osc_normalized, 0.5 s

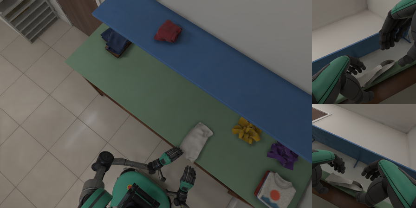R 493 -96 2, 93 33 -15, 14 4 99, 46, tips 15 17 124, 21 77 125, 4 77 125, -13 78 121, -27 80 109. L 543 -5 -13, 92 -37 -15, -14 5 -99, 61, tips 15 -9 124, 21 -85 125, 4 -84 125, -13 -85 122, -28 -87 109. Base. Camera 446 111 1219, 22 16 -96, 59 -81 0

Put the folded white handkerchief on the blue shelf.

[0.000, 0.000, 0.000, 0.000, 0.000, 0.000, 0.04, 0.000, 0.000, 0.000, 0.000, 0.000, 0.000, 0.000, 0.000, 0.000, 0.000, 0.000, 0.000, 0.000, 0.000, 0.000, 0.000, -0.003, 0.028, 0.008, -0.011, -0.001, -0.03, 0.000, -0.032, 0.000, 0.000, 0.026, 0.000, 0.000, 0.026, 0.000, 0.000, 0.026, 0.000, -0.001, 0.032, 0.000, 0.000, 0.000, 0.000]
